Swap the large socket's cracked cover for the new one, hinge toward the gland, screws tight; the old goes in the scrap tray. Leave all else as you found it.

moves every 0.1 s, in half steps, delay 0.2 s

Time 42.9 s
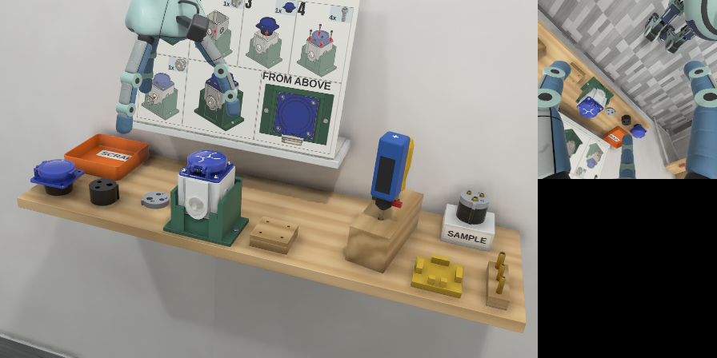C527 R476569427501600501400501497142t500418647i571541647m429541647e416503364

hold
B502498497
B506493491
B513486482
B519480473
B524474465
B527469460
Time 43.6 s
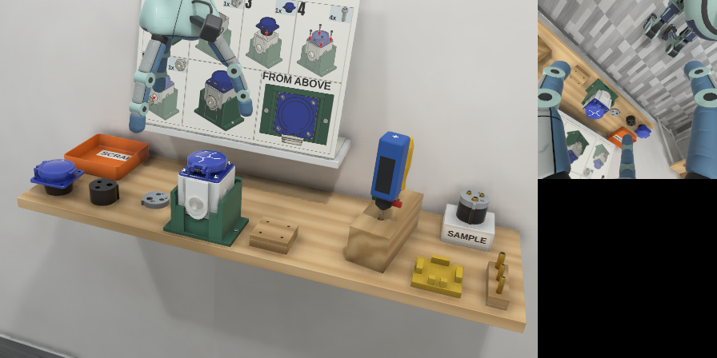C527 R482568428501600501400501501142t500418647i571541647m429541647e418503367

B530465456
B531464454
B531465454
B530466456
B527469460
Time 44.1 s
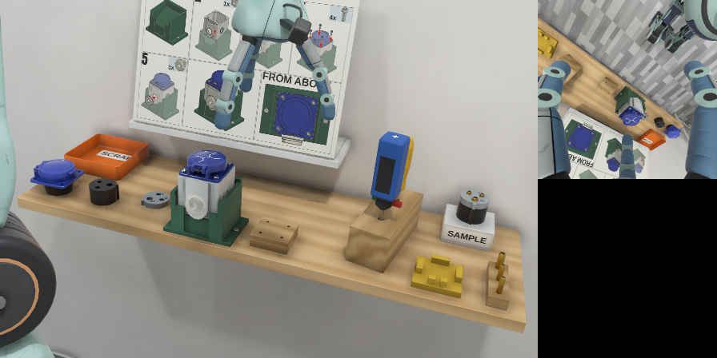C527 R510569433501600500401501517142t500418647i571541647m429541647e436503382

B523473465
B518479472
B513485480
B507493490
hold
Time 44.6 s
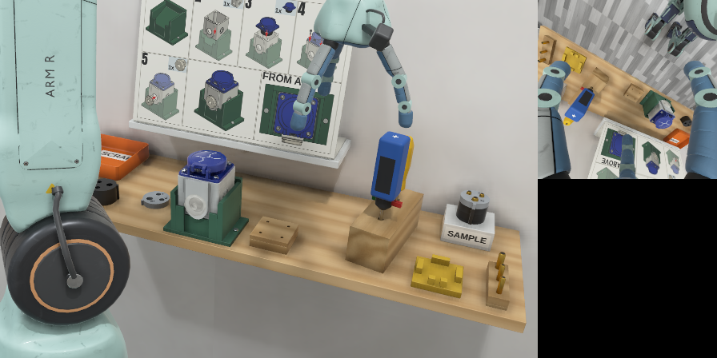C527 R534569433501600500404500529142t500418647i571541647m429541647e455503393

hold
hold
hold
hold
R511512501500502500500
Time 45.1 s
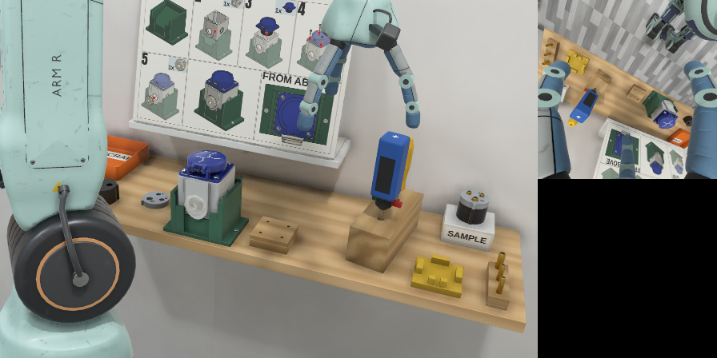C527 R535569433501600500405501530142t500418647i571541647m429541647e457503394

R522528501500506500500
R542550503500510500500
R558568503500512500500
R567578504500514500500
R569580505500516500500
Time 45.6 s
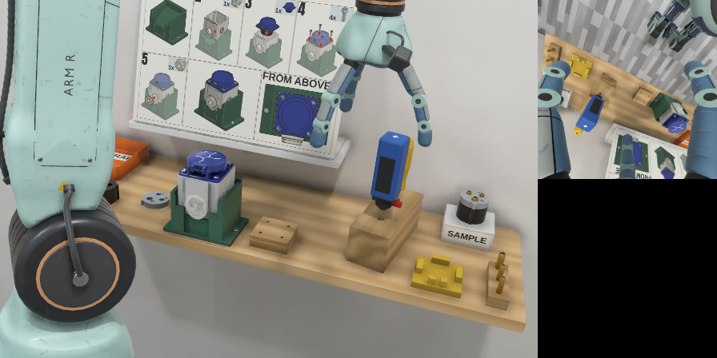C527 R542577434501600500406501535142t500418647i571541647m429541647e462503397

R569580505500516500500
R568578506500516500500
R568576513501514498500
R563568522501514498500
R549552523499510497500
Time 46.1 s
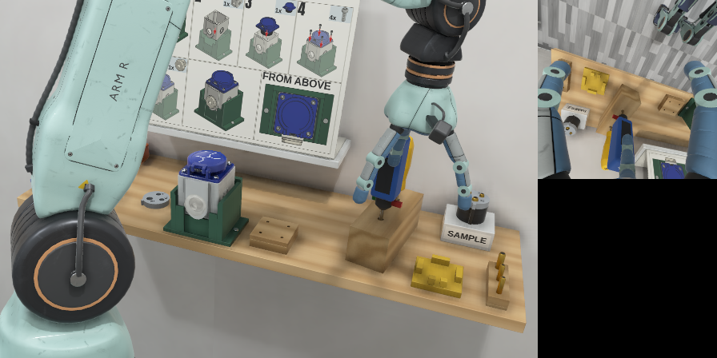C527 R560598435499600500413499548142t500418647i571541647m429541647e482508405

R532530520499506497500
R515514511
R505504503
hold
hold
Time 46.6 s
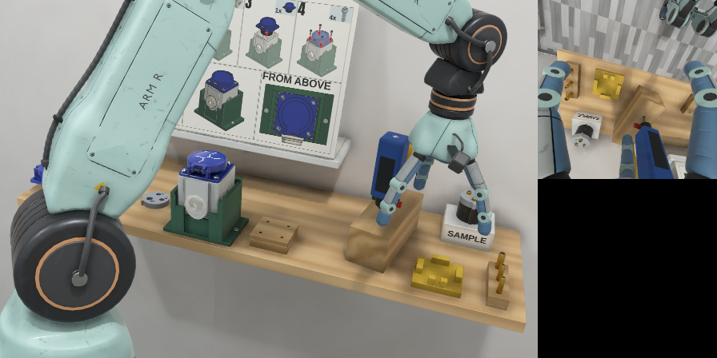C527 R570608440500600500416500554142t500418647i571541647m429541647e494515410

R494512506500506500500
R489530512500514500500
R482550520500522500500
R476562526500528500500
R472550525500522500500
R472528521500512500500
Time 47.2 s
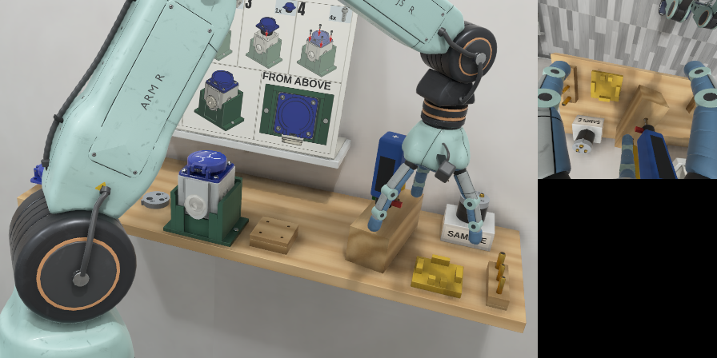C527 R568614442500600500421500562142t500418647i571541647m429541647e495515412

R475512516
R479502513
R486500508502500501500
R497500501
R513496494500500500500m500502500
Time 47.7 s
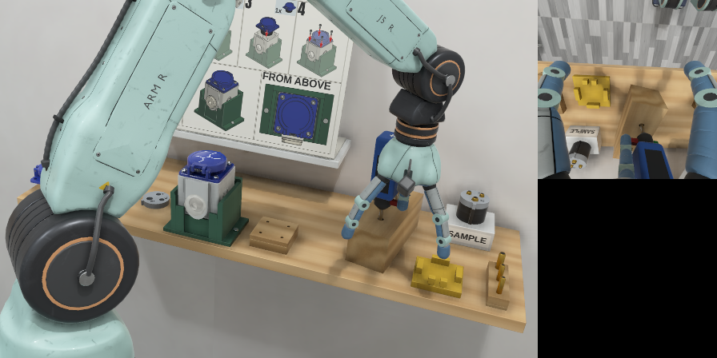C527 R561621447500600500429500571142t500418647i571541647m429539647e494516414

R525486489m500502500
R520452497
R506416510
R497396517
R497394521t500505500i496498500m504497500
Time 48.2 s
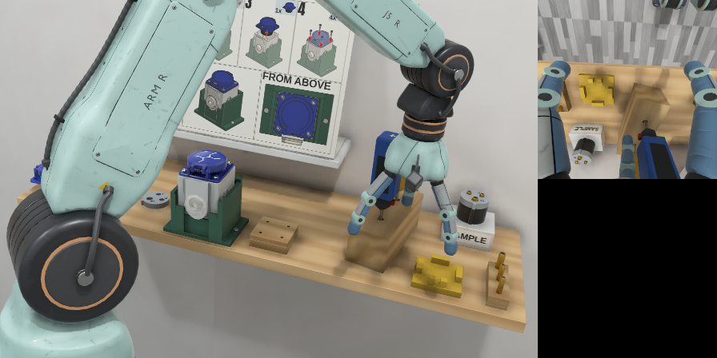C527 R564617447500600500429500571142t500418647i571541647m429541647e494515413

R497400533t500507502i491495503m509494503
R496412548t500504500i497498500m503498500
R491444573t500510499i491495499m508495499
R486474589m507496498
R489494576t500509499i492496499m507496499
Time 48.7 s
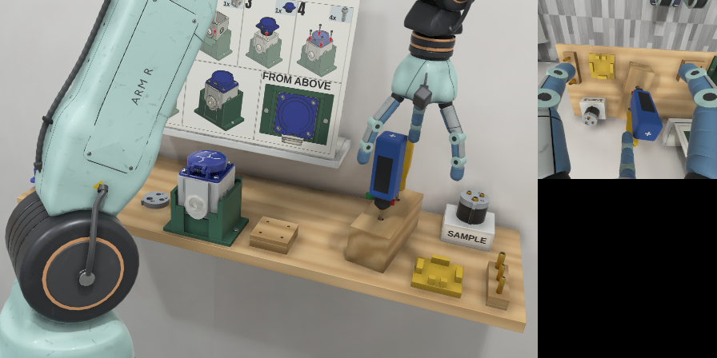C527 R563590454500600500429500571135t500424648i565537648m435537648e489513412

R494500552t500506500i491495499m509495499
R497502526t500506500i490494500m510494500
Rt500506500i490494500m510494500
Rt500507500i489494500m511494500
Rt500507500i490494500m510494500
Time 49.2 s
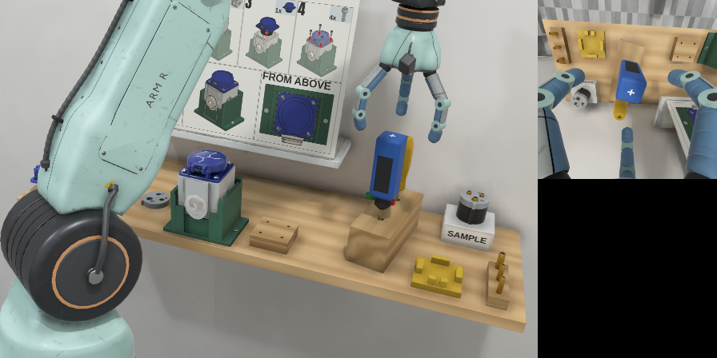C527 R560586471500600500429500571108t500436647i552530646m447531647e492517418

Rt500508500i496497500m504498500
Rt500508500i496498500m504498500
Rt500509500i498499500
R498506499t500508500i496498500m504498500
R495520497500498500500t500510500i496497500m504498500
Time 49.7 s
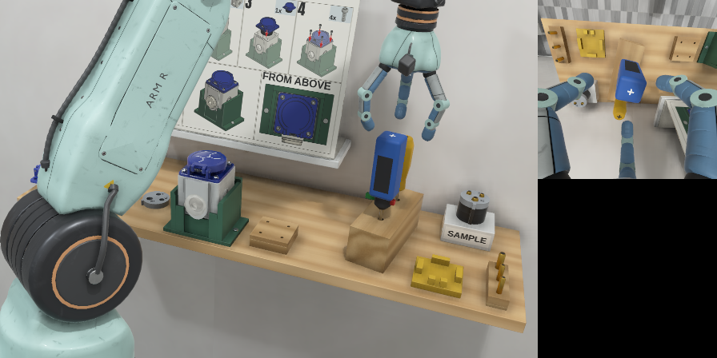C527 R560587471500600500429500571084t500447646i542524647m458524647e492517418

R493542496t500505500i496497500m504497500
R493568496500496500500t500505500i496498500m504497500
R493586496t500504499i494497499m506497499
R497592498t500511498i486492497m514492497
R498578499t500504499i495497499m505497499
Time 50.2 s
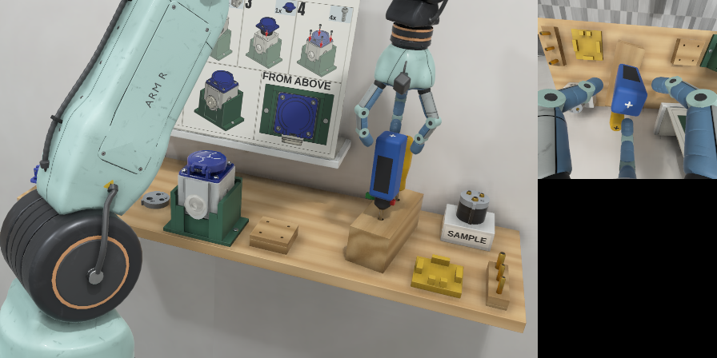C527 R559595470500600500428500569069t500458647i537521647m463521647e491517418

R500554500t500498501i503502501m498501501
R499530502t500497502i505503502m496503502
R502512505t500498501m497502501
R503502506
hold
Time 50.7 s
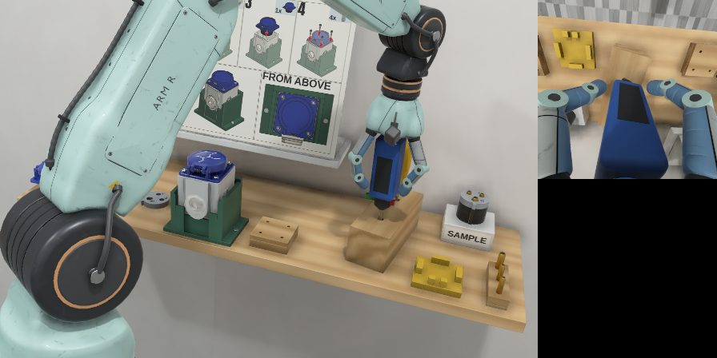C527 R559613470500600500428500569059t500462646i532519646m468519646e494519421

hold
Rt500506500i495497500m505497500
Rt500512500i489494500m510494500
Rt500512500i489494500m510494500
Rt500512500m511494500
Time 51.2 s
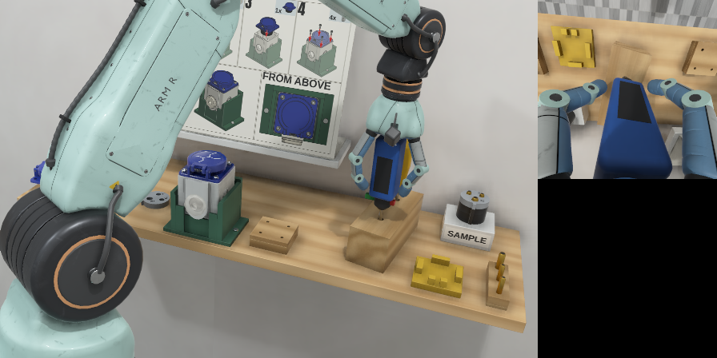C527 R559613471500600500428500569055t500465647i531518647m469518647e495520422

Rt500505498i493495497m506497498
Rt500515493i480487490m518490491
Rt500524488i469480481m529483482
Rt500521491i473483485m525486486
Rt500522490i472483484m526486486
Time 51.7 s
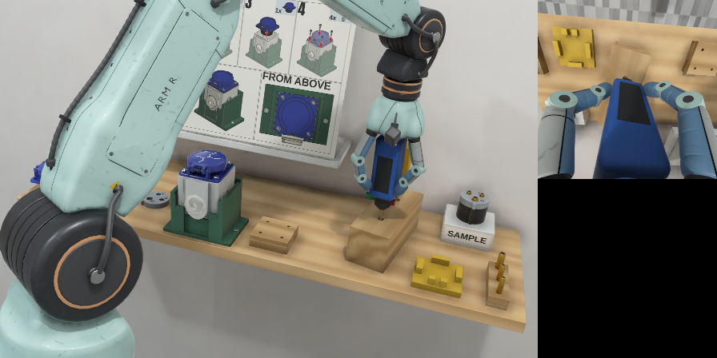C527 R559613471500600500428500569043t500471647i526516647m475514647e495520422

Rt500524489i469481482m529485484
Rt500527487i466479479m532483481
R500490500
R500476500
R500458500
R500440500
R500432500
R500432500
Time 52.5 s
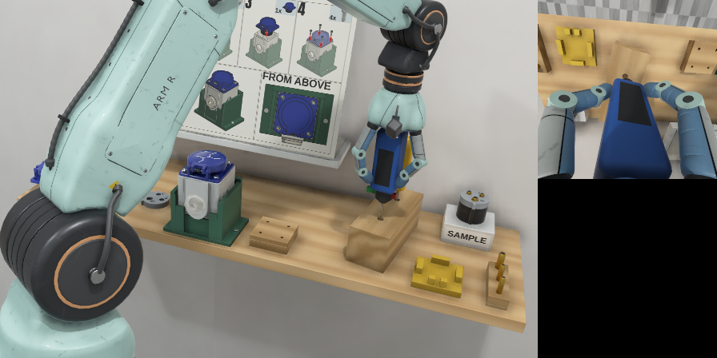C527 R559609471500600500428500569041t500472646i526516647m475514646e494519421

R497426501
R493416501
R469422501500498500500
R435444505500494500500
R407466505499492502500
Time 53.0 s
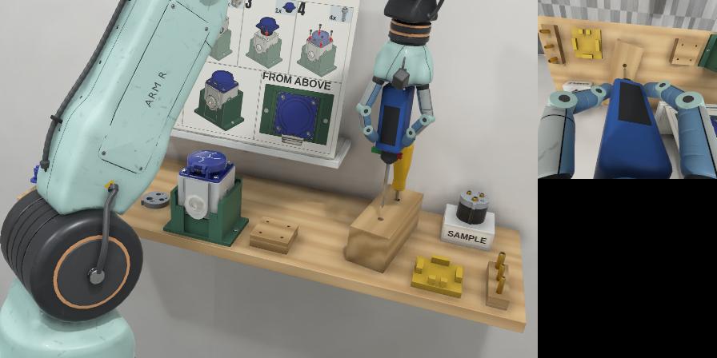C527 R558589471500600500428500569041t500472646i526516647m475514646e490516418

R399478505499492502500t500526488m532485481
R399484505499492502500
R396484505499492502500i467478479
R396484505501492503500
R396484505501492503500
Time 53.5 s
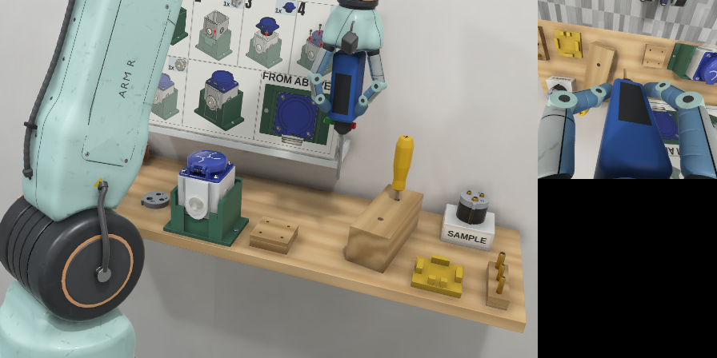C527 R535580472500600500423500564041t500472646i526516647m476514646e475508410

R397484504499492502500
R397484504498492503500
R399484505500490504500
R402484506501492503500
R417486504499494502500
